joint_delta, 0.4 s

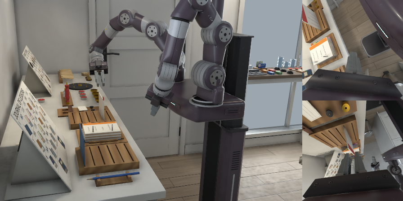R joints 44 34 25 78 -146 -82 35, 389 -335 1030, 2 76 -65, -99 8 6, 17. L joints 8 -9 37 139 65 35 -19, 242 96 1007, 3 -52 -85, -77 54 -36, 0. Torso joints 748. Base. Camera 645 1284 1426, -30 -91 -28, -95 30 3

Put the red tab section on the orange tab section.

R482514502481489538461500 L500500500500501500499501 B500500500
